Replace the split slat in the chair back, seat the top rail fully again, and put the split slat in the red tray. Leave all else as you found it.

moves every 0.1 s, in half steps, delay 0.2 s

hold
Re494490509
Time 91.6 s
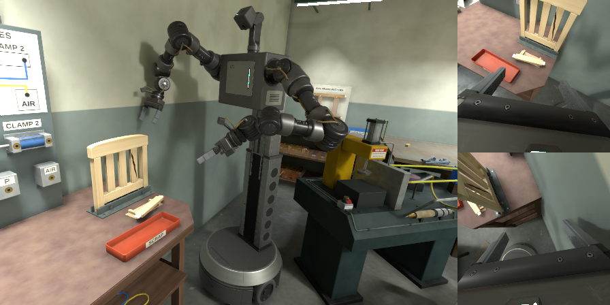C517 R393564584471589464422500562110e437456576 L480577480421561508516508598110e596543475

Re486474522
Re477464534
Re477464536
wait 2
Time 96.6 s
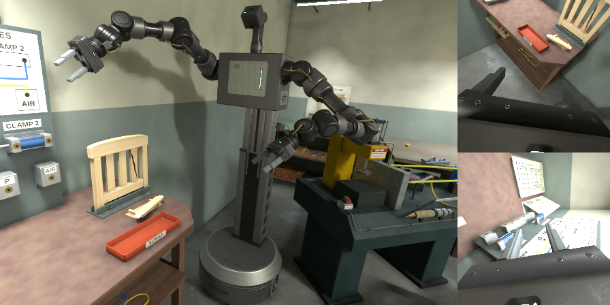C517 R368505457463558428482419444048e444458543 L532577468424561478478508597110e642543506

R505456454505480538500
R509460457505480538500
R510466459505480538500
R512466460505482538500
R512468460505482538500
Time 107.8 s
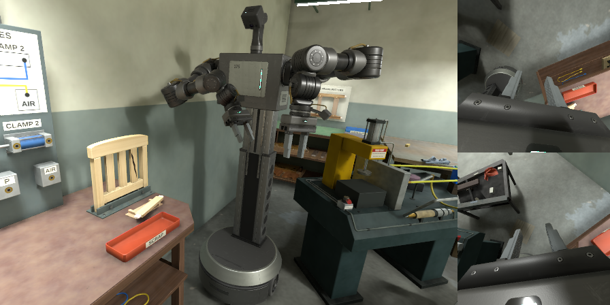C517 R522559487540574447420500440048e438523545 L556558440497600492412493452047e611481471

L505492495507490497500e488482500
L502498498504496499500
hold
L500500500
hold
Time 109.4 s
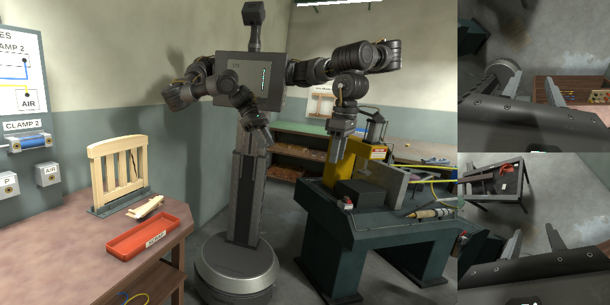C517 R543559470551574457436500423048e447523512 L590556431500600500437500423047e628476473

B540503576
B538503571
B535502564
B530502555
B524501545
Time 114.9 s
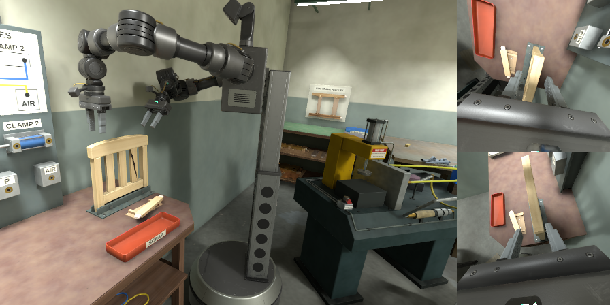C517 R412559527470575441411500546048e428522627 L383556473500600500411500546047e434476442

L500498500
hold
hold
hold
R491518496 L496520501e495500507 B500500500
R482536490500502500500 L491542502500502500500e489504512
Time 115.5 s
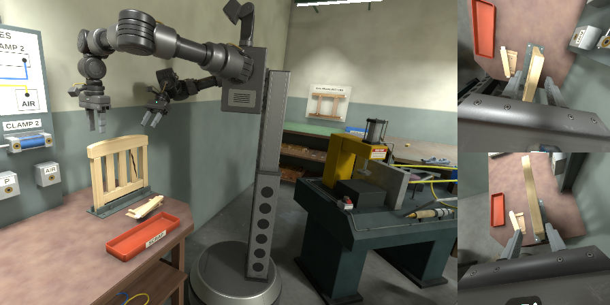C517 R412559527470575441411500546048e428522627 L383556473500600500411500546047e434476442

R474556477 L489566502e487512514
R473560462 L491576502e485522515
R476558458 L498576500e487528512
R480544466 L500560498e493530505
R487530475498500502500 L500542500
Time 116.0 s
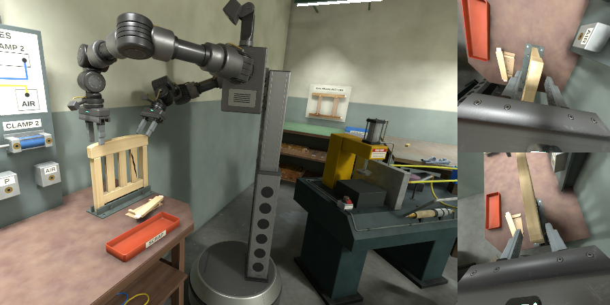C517 R407569521469575441411500546048e430528624 L382569474500600500412500547047e431478445

R493522482 L502528502
R496512491 L502516502
hold
hold
hold
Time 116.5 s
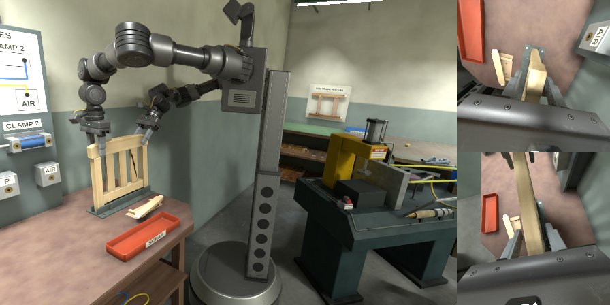C517 R404576516469574441411500547048e432532620 L382578473500600500412500547047e430483446

hold
hold
R502498502 L502498502
hold
R502498500
L500498500
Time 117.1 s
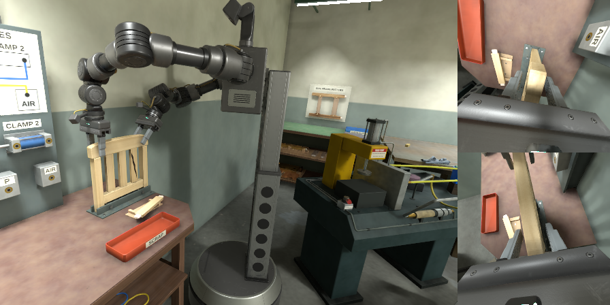C517 R404576516469574440411500546048e432532620 L382578473500600500412500547047e430483446

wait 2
R500500500500500500460 L500500500500500500460
R500500500500500500460 L500500500500500500460
R500500500500500500460 L500500500500500500460
R500500500500500500460 L500500500500500500463
R500500500500500500468 L502500500
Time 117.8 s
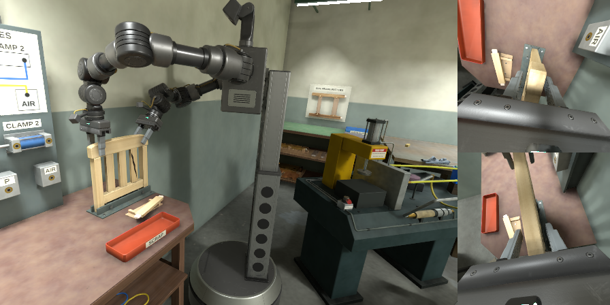C517 R404575516469574440411500546047e432532620 L382577473500600500412500547037e430483446

R502500500
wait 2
R502492500 L502490500
R502484500 L502484500
R502478500 L502476500
R502476500 L502472500
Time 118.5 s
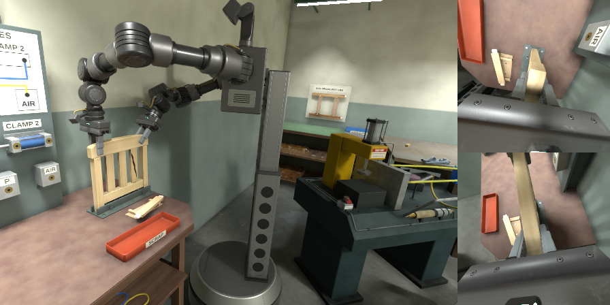C517 R404575516469574441412500547026e432532620 L381577474500600500412500547026e430483446

R502480500 L502472500
hold
hold
R504494501 L502468500
R504500501 L502462500
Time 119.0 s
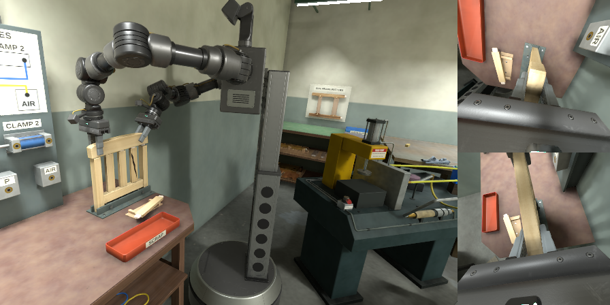C517 R404574516470576442411500546026e431529619 L381577473501600502411500547026e430483445

R504502501 L502458500
L502458502
L502456502
L502456502
hold
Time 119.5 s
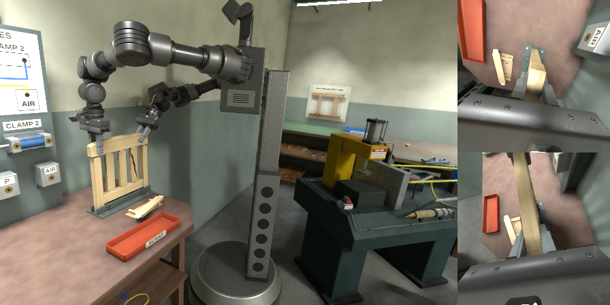C517 R404574516469574440411501546026e432531620 L381576473500600499411500546026e430482445

R502502500
hold
hold
R502494498 L500490500
R502484498 L500500500
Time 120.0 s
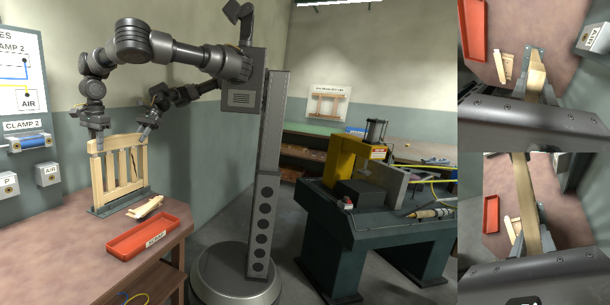C517 R404574516469573439411500546026e432531621 L382573474500600499411500546026e430481445

R502478498 L500502498
R502472498
R502466498
R502462498
R502462498
hold
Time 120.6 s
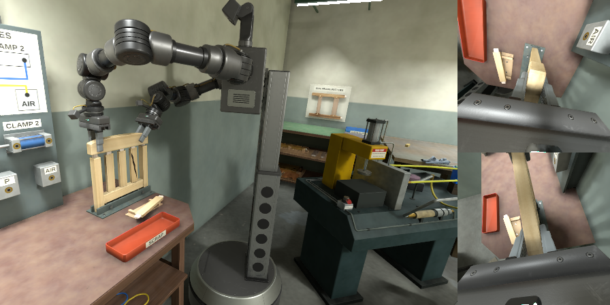C517 R404574516469575441411500547026e432530619 L381574474500600500412500547026e431482445

hold
R502466500 L502500500
R502464500 L502504500
R502462500
R502462500
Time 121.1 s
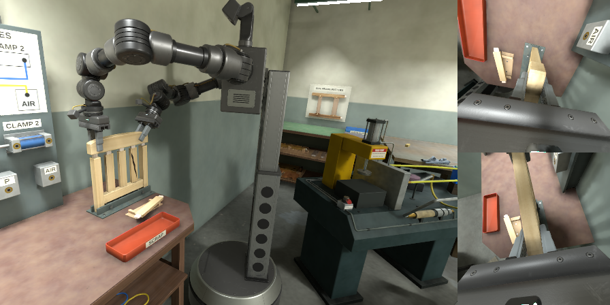C517 R404572516470575442411500547026e431529619 L381574474501600501412500547026e431481445

R504468501
R504488503
hold
hold
R503494505 L504484503
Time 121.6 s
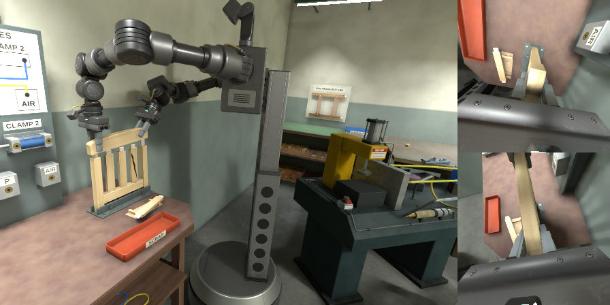C517 R404568516469576442412500547026e430526617 L381574473501600502412500547026e431482445

R503496505 L504468503
R503494505 L504460503
R505490505 L503456505
R505488505 L503456505
R505490505 L503462505
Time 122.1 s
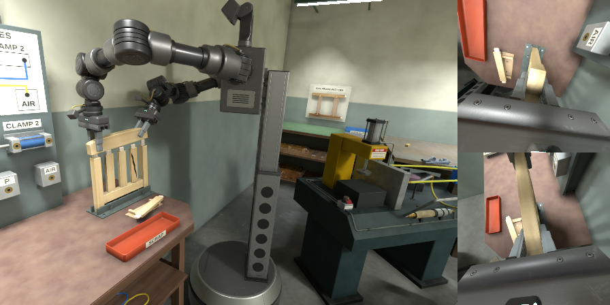C517 R403568516470575441411501546026e430526618 L381573473501600501411501546026e431481445

R505494505 L503446505
hold
hold
hold
hold
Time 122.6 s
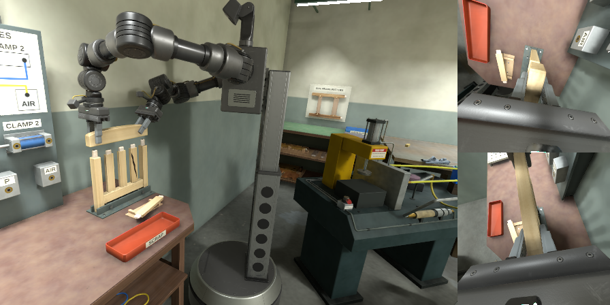C517 R404564516467572439412500547026e430526620 L381565473498600498412500547026e431477445

hold
hold
L505502505
hold
hold
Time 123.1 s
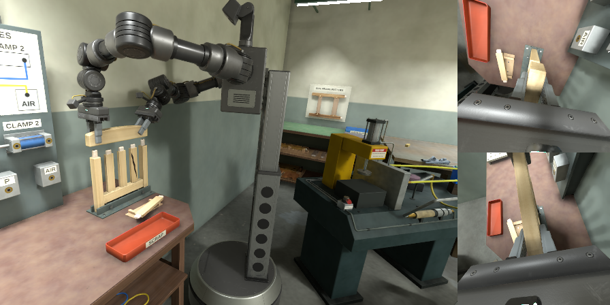C517 R404565516468573439412500547026e430526619 L381566473499600498412500547026e431477445

L500512500502500498519
hold
hold
hold
L498498491
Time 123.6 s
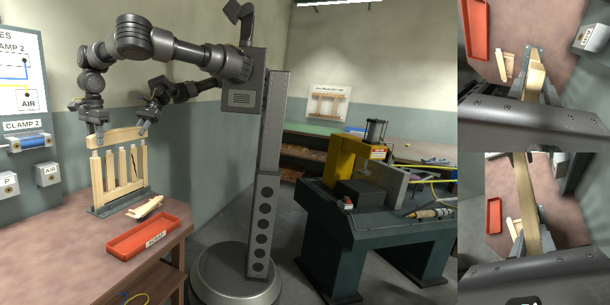C517 R404566516469574441411500546026e430526618 L381568474500600500412500547041e431479445

L487500471
L476502446
L467502422500504502500e505498493
R501494504 L477506420496512509500e516496479
R503488517 L508510449495522517500
